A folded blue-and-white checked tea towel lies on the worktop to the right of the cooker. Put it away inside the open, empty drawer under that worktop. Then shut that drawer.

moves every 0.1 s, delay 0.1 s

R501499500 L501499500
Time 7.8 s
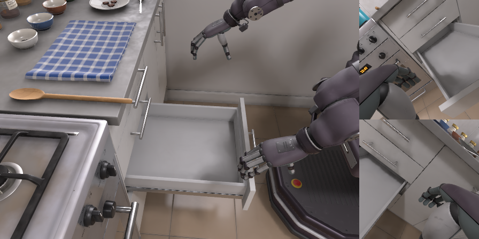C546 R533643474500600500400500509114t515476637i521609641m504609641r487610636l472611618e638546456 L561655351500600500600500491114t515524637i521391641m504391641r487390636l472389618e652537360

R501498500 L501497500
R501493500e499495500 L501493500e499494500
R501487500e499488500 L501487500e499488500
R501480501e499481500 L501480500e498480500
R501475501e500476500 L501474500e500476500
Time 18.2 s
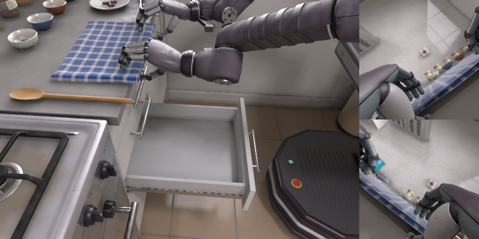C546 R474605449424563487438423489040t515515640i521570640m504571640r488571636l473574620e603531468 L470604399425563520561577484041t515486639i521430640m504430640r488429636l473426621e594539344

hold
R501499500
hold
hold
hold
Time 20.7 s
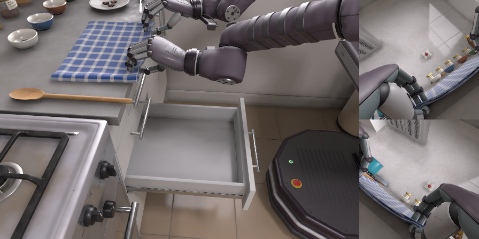C546 R476601449422562487439421489005t515531640i521551641m504551641r488551636l473554621e605529469 L471601399424561521559579484005t515470640i521450641m504450641r488449636l473446621e595537342

Rt500508499i500493499m500494499r500495500l500495500 Lt500494500i500506500m500506500r500505500l500506500
Rt500503499i500497499m500493499r500495500l500495500 Lt500496499i500507499m500507499r500505500l500506500
Rt500512497i499493497m501496498r500496500l500496500 Lt501488496i499508496m500505497r500504500
Rt502529490i498484493m501491495 Lt503470490i497516492m501509495
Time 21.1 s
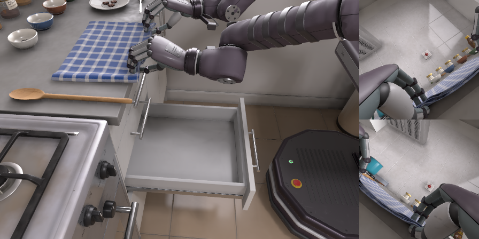C546 R476601449422561487439421489003t515530641i521550642m503548642r487545636l473547621e605529469 L472601399424561521559579484002t515471641i522453643m504454642r487455636l472454621e595537342

Rt504542480i497477488m501488492 Lt505456480i496523487m501512492
Rt505546477i496474486m501486492 Lt505454478i495525486m501514492
Li496526485
Rm501485492
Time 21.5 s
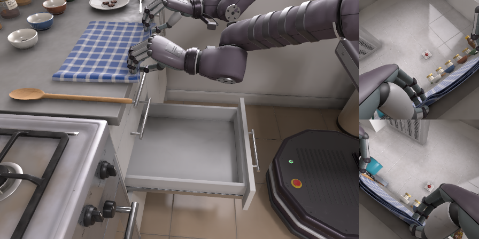C546 R476601449422561487440421489001t515534640i521550642m504549642r487544637l473545621e605529469 L472601399424561521559579484001t515469640i521452642m502454641r487457637l472456621e595537342

R502500500 L502500500t505454477i495527485m505514492
R507495499500500498500 L507494499499500498500
R514487498500500495500i496473485m503484491 L514486498499500495500m501516492
R524476496501499492500 L524475497498500492500t503454477m495515492
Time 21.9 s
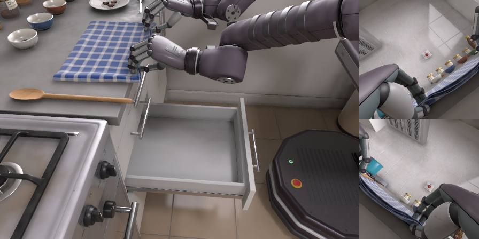C546 R477600449422562487439421489000t515534640i521550642m502548642r487544637l473545621e605528469 L472601399424562521559579484001t517468641i522452643m510454641r487457636l472456621e595537342

R531466494501499490500 L531467495497500490500
R537464492502499487500 L537464493497500488500
R540467490502498485500 L540467491496499486500
R540474487503498484500m498484491 L540474490496500484500
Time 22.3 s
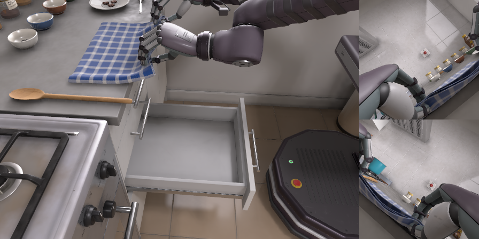C546 R486592447429570487431428488000t517534640i522549642m507549642r487543637l473545621e614516469 L481592397431570519567572482000t517468641i522452643m508454642r487457636l472456621e604523342

R538480487503497484500i495474486 L538480489495500484500
R533486487503497486500 L533486489496500486500
R525490490502498489500 L526489491497500489500
R516494494502499493500 L517492495499500493500
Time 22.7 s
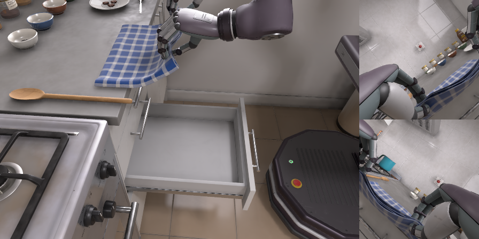C546 R499585443443581488420442484000t517534641i522549642m506549642r487543637l473545621e626505467 L495586393444581515579558479000t517468641i522452643m508454642r487457636l472456621e617508346

hold
hold
hold
L501499500
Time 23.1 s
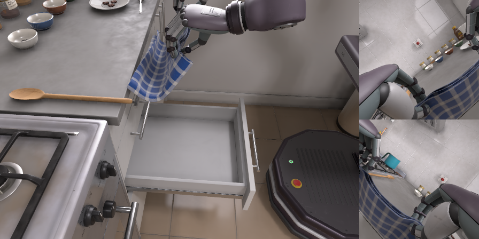C546 R503584441448585489417447482000t517534641i522549642m506549642r487543637l473545621e630502464 L499584392449585514582553478000t517468641i522452643m508454642r487457636l472456621e621504349

hold
R502499500
hold
hold
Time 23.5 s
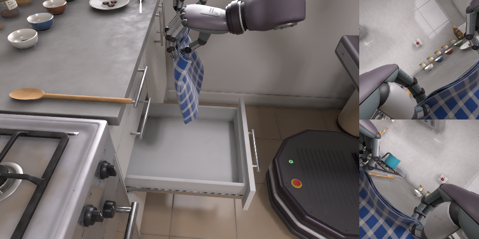C546 R503584441449585489417447482000t517534641i522549642m506549642r487543637l473545621e630502464 L499584392449585514582553478000t517468641i522452643m508454642r487457636l472456621e621504349

hold
L501499500
hold
R500502500 L500502500
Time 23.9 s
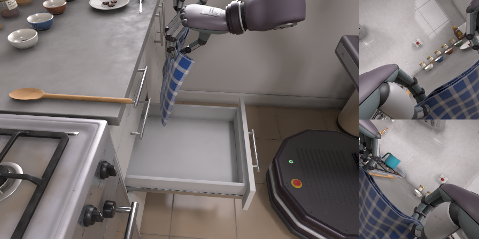C546 R503584441448585489417447482000t517534641i522549642m506549642r487543637l473545621e630502464 L499584392449585514582553478000t517468641i522452643m508454642r487457636l472456621e621504349

R496513499500499498500 L497513499499500498500
R492528498501499497500 L492528498499500497500
R487544497501499495500 L487544497498500495500
R484555495501498494500 L484556495498500494500
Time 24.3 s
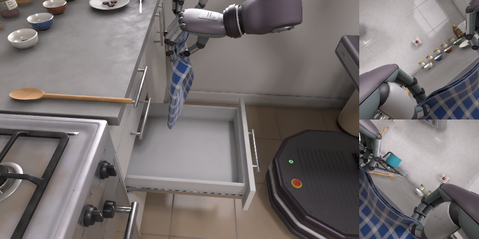C546 R502588441450586489416449481000t517534641i522549642m506549642r487543637l473545621e627504464 L498588391450586513583551478000t517468641i522452643m508454642r487457636l472456621e618506349

R482560494501498493500 L482561495498500493500
R482563495502498493500 L482563495498500493500
R483563494502498493500 L483563495498500493500
R484563494502498494500 L484563495498500493500
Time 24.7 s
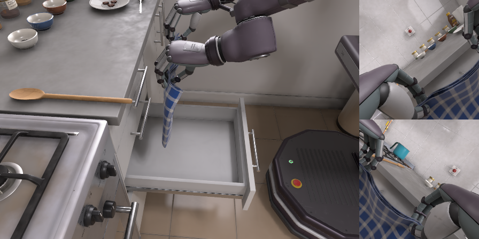C546 R496608439457590489413456479000t517534641i522549642m506549642r487543637l473545621e615515462 L492608390457590511587544476000t517468641i522452643m508454642r487457636l472456621e607516351

R486563495502499494500 L486563497498500493500e468543509
R488564497502499493500 L488563497498500493500e470544511
R491564497502499492500 L491564498498500493500
R494564498502500492500 L494564499498500493500
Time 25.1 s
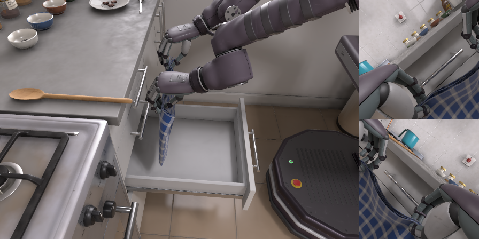C546 R491630437465593491410464476000t517534641i522549642m506549642r487543637l473545621e604530459 L487630388465593509590536475000t517468641i522452643m508454642r487457636l472456621e596530355

R500563498502500492500 L499564500498500492500
R505562499502500493500t504545477 L505562500498500492500
R513559499502500493500 L513559500498500493500
R521556499502500494500 L521556499498500494500
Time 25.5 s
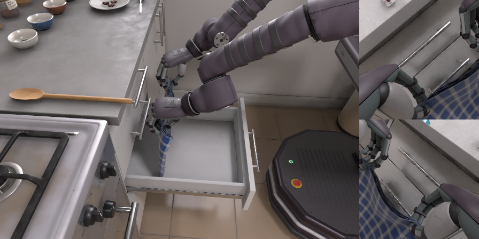C546 R491653437474596493407473475000t517534641i522549642m506549642r487543637l473545621e597546455 L486653388474596507593527475000t517468641i522452642m508454642r487457636l472456621e588544361

R530551498502500495500 L531552497498500494500
R539548497502500495500 L539549497498500495500
R545546497501500495500 L545546497499500495500
R548545496501500495500 L548544497499500495500
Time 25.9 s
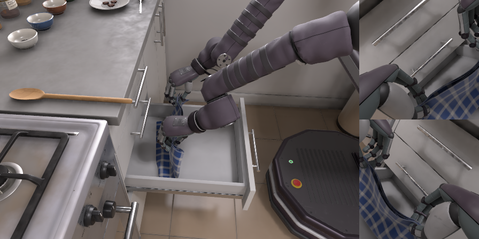C546 R499671436481598495405480474000t517534641i522549642m506549642r487543637l473545621e595554453 L495671387481598505595519474000t517468641i522452642m508454642r487457636l472456621e586553359

R549544496501500495500 L549543496499500495500
R550543496501500495500 L550543497499500495500e500522477
R551543496501500495500 L550543497499500495500e500525478
R549542496501500496500 L549542497499500496500
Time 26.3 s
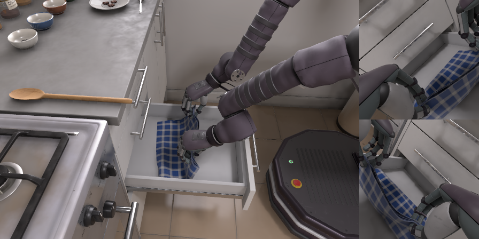C546 R516687434487599496404486474000t517534641i522549642m506549642r487543637l473545621e594557451 L511687385487599503596514474000t517469641i522452642m508454642r487457636l472456621e586559350

R544538497502500496500 L544538497499500496500
R538533497501500496500 L538532497499500497500
R529524498501500497500 L529524499499500497500
R520516499 L520516499
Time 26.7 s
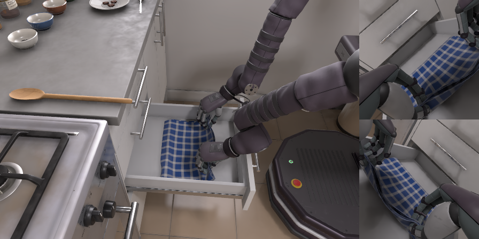C546 R532701433491600498404491474000t517534641i522549642m506548642r487543637l473545621e593563449 L527701384491600502596509474000t517469641i522452642m508454642r487458636l472456621e586567344

R512509500 L512509500
hold
hold
L501499500
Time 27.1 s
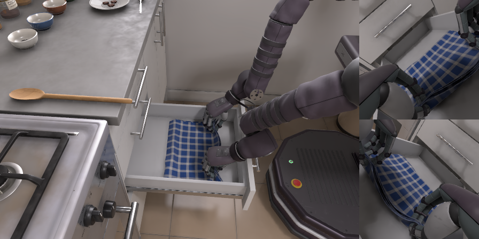C546 R537705433493600498404493474000t517534641i522549642m506548642r487543637l473545621e593565448 L532705383493600502596507474000t517469641i522452642m508454642r487458636l472456621e586570343

hold
Li495526486
R501499500t502537483i497481490m499490494r499505501l499505501 L501499500t503461482i496521488m497510493r499496500l499495501
R502498500t499506497i499506498m498512499r498522502l499518503 L502499500t500488495i499499496m496491500r499482502l499486502
R503498500t497473501i499530500m498529500r498534501l499538502 L503498500t499518499i500480499m498475500r499470501l500468501
R504498500t497460500i497532500m499532499r499537498l499537499 L504498500t499529500i500476499m499471500r501475499l500470499
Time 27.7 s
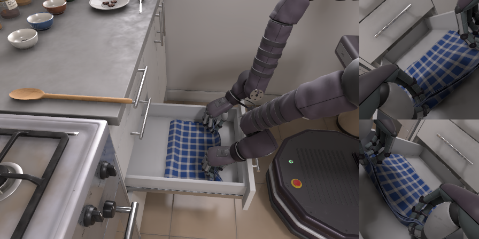C546 R537705433493600498404493474001t517534640i526550641m505552642r486551638l472552622e593565448 L532705383493600502596507474001t516467640i521450642m505451641r486451637l472449622e586570342

R505498500t499463499i498528499m500522499r502523498l501523497 L505498500t499532500i499473499m499479498r502487498l501481498
R506498500t500484498i498514499m500513499r502511498l501510498 L507498500t499514500i500486500m499489499r501490499l501492498
R508499500t500497499l501504499 L507498500t500502500m500496500
R509499499 L508498500
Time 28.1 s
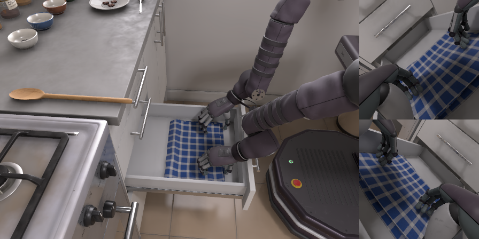C546 R538705433493600498404493474075t515495640i522586641m504585641r487588636l472589621e593565448 L534705383493600502596507474061t515497640i521421640m504422640r488424636l472419621e586569342

R509495499 L509495500r500499500
R509489499 L510490499
R510480500 L510480499
R511470499 L511470499
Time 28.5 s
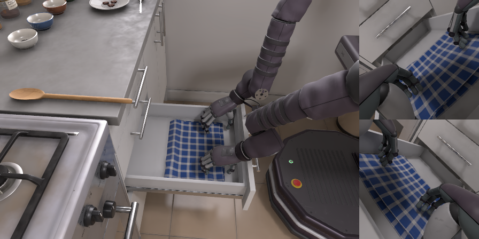C546 R541703432493600498404493474078t515496640i521588641m504589641r487589636l472591621e594563448 L536704383493600502596507474060t515496640i521420641m504420641r488420636l473418621e587568340

R510458499 L511458500e508462495
R508447500 L509448500e511453497
R505441501 L509444501e514449499
R504438503 L511446503e515449502
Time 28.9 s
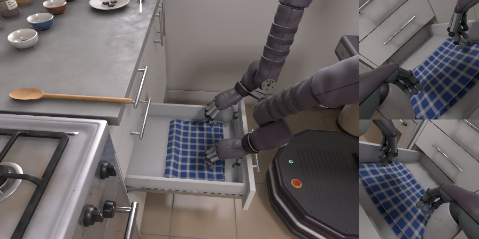C546 R544691432493600498404492474078t515496640i521588641m504589641r487589636l472591621e596550449 L540691383493600502596507474060t515496640i521420641m504420641r488420636l473417621e589556338

R505442509500500499500 L520455506500501499500e515457503
R505447518 L530466509499502498500e513465503
R506455530 L541479513499503497500
R507463542 L550489516499504496500
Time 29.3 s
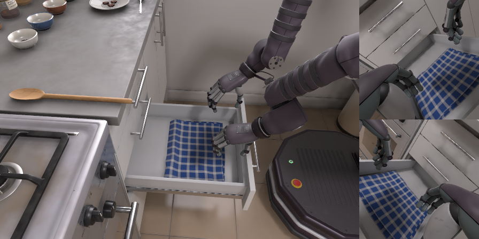C546 R546671434493600498404493474078t515496640i521588641m504589641r487589636l472591621e603532451 L545675384493600501596507473060t515496640i521420641m504420641r488420636l473417621e594541338

R507469549 L555496517499505496500
R507474550 L554498517499504496500
R506478545 L547499515499504497500
R506483537 L539500513499503497500
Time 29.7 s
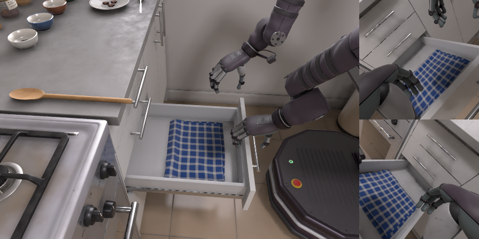C546 R548660449493600498404493474078t515496640i521588641m504589641r487589636l472591621e609522465 L563673389498600501595502468060t515496640i521420641m504420641r488420636l473417621e596536339

R504488525 L527500509e499502501
R503494513 L515500505500501499500e499502499
R501497505
hold
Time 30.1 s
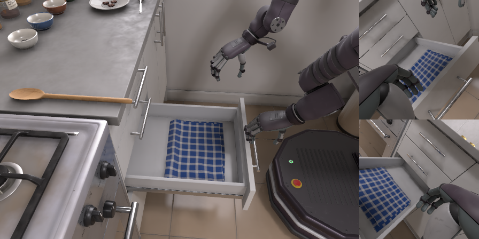C546 R549655459493600498404493474078t515496640i521588641m504589641r487589636l472591621e613518474 L574673393500600500594500466060t515496640i521420641m504420641r488420636l473417621e596537340

hold
L511499499
L522500498
L533503497
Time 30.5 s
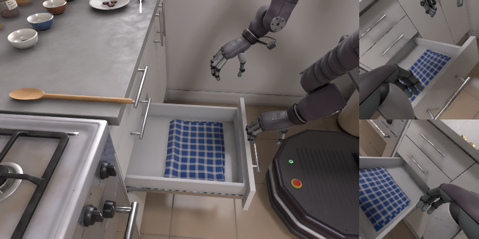C546 R549655460493600498404493474078t515496640i521588641m504589641r487589636l472591621e613518474 L575673393500600500594500466060t515496640i521420641m504420641r488420636l473417621e596537340

L537510497
L531524498e488534492
L520538499
L508546499
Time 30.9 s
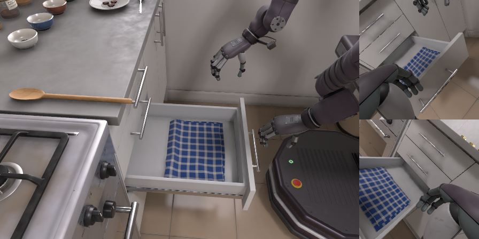C546 R549655459493600498404493474078t515496640i521588641m504589641r487589636l472591621e613518474 L586678392500600500594500466060t515496640i521420641m504420641r488420636l473417621e594542338

L500544500
L491531501
L483516502
L475506502501500502500
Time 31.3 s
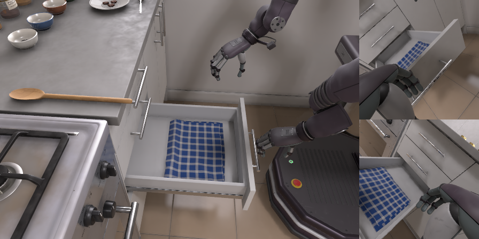C546 R549655459493600498404493474078t515496640i521588641m504589641r487589636l472591621e613518474 L586691392500600500594500466060t515496640i521420641m504420641r488420636l473417621e589558338

L470502502502500504500e501503496
L464502502503500507500
L456502502503500509500
L448502503503500510500m499497500
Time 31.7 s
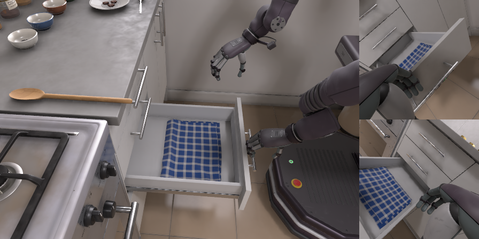C546 R549655459493600498404493474078t515496640i521588641m504589641r487589636l472591621e613518474 L575693393495600502594505465059t515496640i521420641m505423641r488421636l473417621e589559337

L442502504504500511500m499497500r499498500
L437502504504500512500m499496500e499517496
L433503504505499513500r499497500
L432503504505499513500m499496500
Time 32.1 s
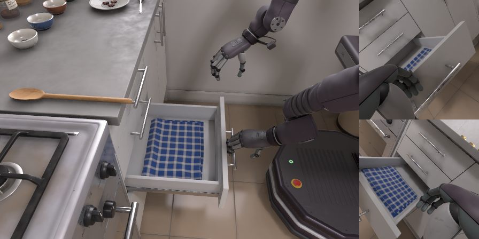C546 R549655459493600498404493474078t515496640i521588641m504589641r487589636l472591621e613518474 L556694394483598507592518465059t515495640i521420641m504422640r487421636l473417621e589563337

L431502504504499513500r500497500
L431502504504500512500
L431501505504500511500m500497500
L432501505504500511500
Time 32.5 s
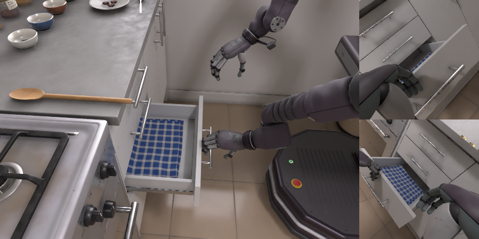C546 R549655459493600498404493474078t515496640i521588641m504589641r487589636l472591621e613518474 L532696396470595511589532467060t515495640i521420641m504421640r488420636l473417621e588571337

L432501505504500511500e497532511
L433502505504500511500r500497500e498536512
L433502505504500510500m500497501e499537515
L435502505503499510500e500540519
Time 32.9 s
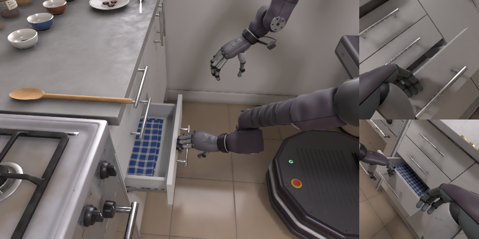C546 R549655459493600498404493474078t515496640i521588641m504589641r487589636l472591621e613518474 L508697399459590516584544469060t515496640i521420641m504421640r488420636l473417621e587581341

L437501505503499510500r499497500
L443501504503499509500
L448501503503500508500
L456501502502500507500
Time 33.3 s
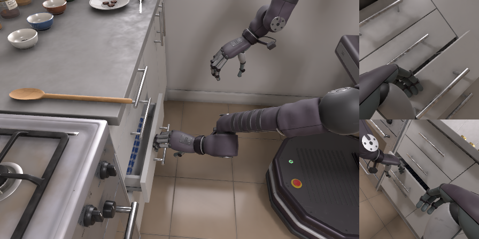C546 R549655459493600498404493474078t515496640i521588641m504589641r487589636l472591621e613518474 L487697401450584519579554471060t515496640i521420641m504420641r487419636l473417621e587594348

L463501502502500507500
L471501501
L477501501501499504500
L485500500501499503500r500500501
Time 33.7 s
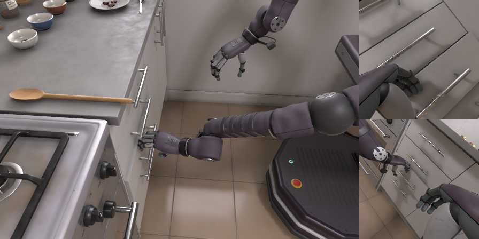C546 R549655459493600498404493474078t515496640i521588641m504589641r487589636l472591621e613518474 L474698402444580521575559472061t515496640i521420641m504419641r487418636l473417621e589607358

L492501501m500501500r501502500
Lm500501500
Lr500501500
hold
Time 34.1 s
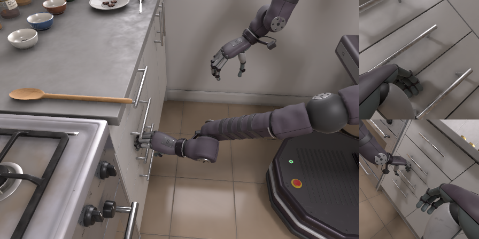C546 R549655459493600498404493474078t515496640i521588641m504589641r487589636l472591621e613518474 L471698402442578522574562473059t515496640i521420641m505422640r488420636l473417621e591613365

Lr499499500
Lm499497501
Lm499496501
L504496500500500498500r499498501
L515492499499500496500m499495501
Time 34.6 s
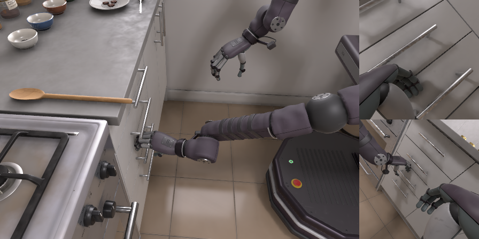C546 R549655459493600498404493474078t515496640i521588641m504589641r487589636l472591621e613518474 L471698402441578521573562473059t515495640i521420641m504423640r488421636l473417621e591613365

L529486498498500494500r500498500
L546482496497500491500m500499500r501500500
L555480495497500489500m500502500
L558481494496500489500r500501500
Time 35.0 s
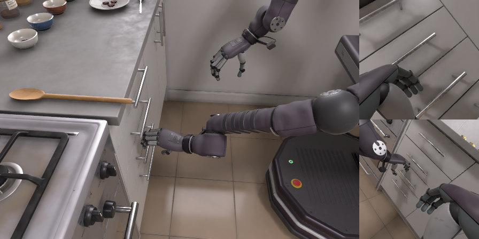C546 R549655459493600498404493474078t515496640i521588641m504589641r487589636l472591621e613518474 L480694402446582520577557472061t515496640i521420641m504418641r488419636l473417621e587601354

L553483495496501490500e498449474
L544486495497501491500
L531490496
L518495498499500496500
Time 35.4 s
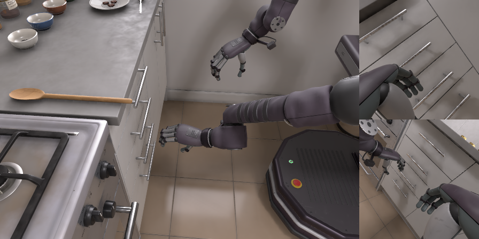C546 R549655459494600498404493474078t515496640i521588641m504589641r487589636l472591621e613518474 L497689400455588517582548470060t515496640i521420641m504420641r487420636l473417621e586582344

L509498499
hold
hold
hold
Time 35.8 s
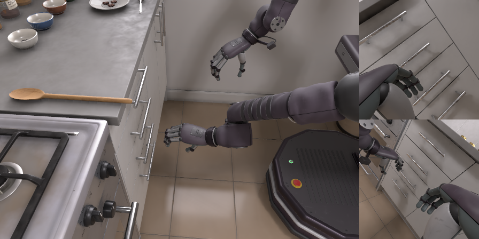C546 R549655459493600498404493474078t515496640i521588641m504589641r487589636l472591621e613518474 L500688400457589516583546470060t515496640i521420641m504420641r487420636l473417621e586579342

hold
hold
hold
hold
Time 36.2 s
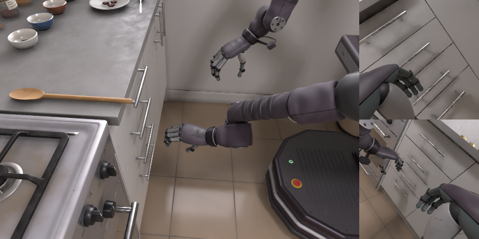C546 R549655459493600498404493474078t515496640i521588641m504589641r487589636l472591621e613518474 L500688400457589516583546470060t515496640i521420641m504420641r487420636l473417621e586578342

hold
hold
hold
hold
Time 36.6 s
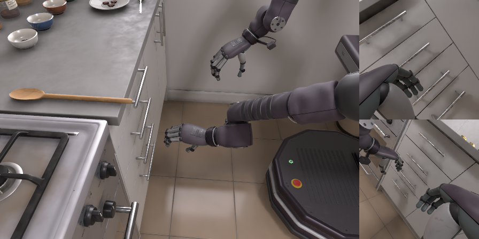C546 R549655459493600498404493474078t515496640i521588641m504589641r487589636l472591621e613518474 L500688400457589516583546469060t515496640i521420641m504420641r487420636l473417621e586578342

done
